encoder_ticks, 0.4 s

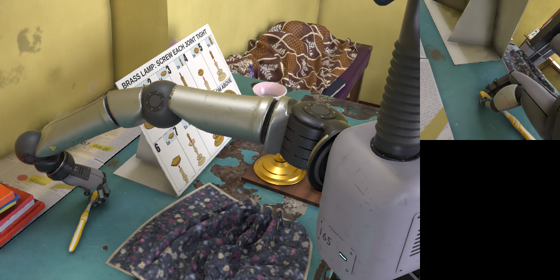R joints 99 48 30 40 130 101 9, 402 -490 15, -10 -22 -97, -90 43 -1, 6, tips 12 28 105, 18 47 106, 3 46 105, -11 40 102. Torso joints 676. Base. Camera 514 390 734, -34 -76 -55, -91 41 1
3171,2593,2384,2506,3521,3200,2147,6,12,28,105,18,47,106,3,46,105,-11,40,102,676,0,0,2048

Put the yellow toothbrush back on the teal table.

3170,2593,2384,2505,3522,3199,2148,13,12,24,105,18,51,106,3,51,106,-11,45,102,676,0,0,2048
